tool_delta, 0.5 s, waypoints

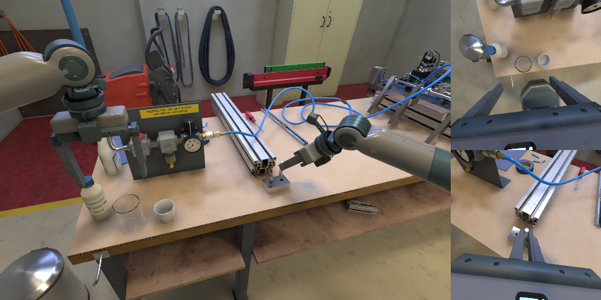R 204 480 600, -42 78 47, 78 5 63, 11. L -268 356 404, 0 100 0, 96 0 27, 128. Camera 586, 0 57 82, 100 0 0

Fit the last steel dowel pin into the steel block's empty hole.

R488513509500502514489 L500500500500500500500
